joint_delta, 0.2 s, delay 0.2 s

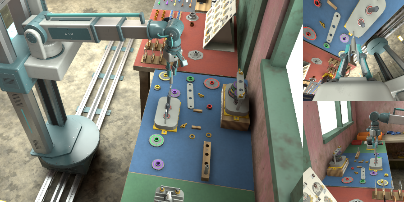R joints 9 100 102 102 0 -100 42, 695 -98 211, 0 0 -100, -77 -64 0, 14. Torso joints 628. Camera 788 -1183 1134, -12 69 -72, 99 17 0

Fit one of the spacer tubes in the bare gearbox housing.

R502488501501506499499486
